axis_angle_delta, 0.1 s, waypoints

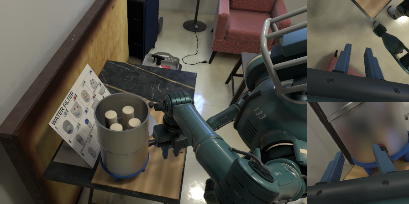R 419 -60 897, 82 58 0, 56 -80 -23, 55. L 360 162 1134, 1 2 -100, -87 -49 -2, 26. Base. Camera 333 682 1836, 12 -72 -69, -98 -20 3

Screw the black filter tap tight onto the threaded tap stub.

right position: 1.1 -1.6 -0.2; rotation: 0.86 0.46 -0.24 0.4; gripper: 5.6
left position: 0.1 -0.1 0.0
base: 0.0 0.0 0.0
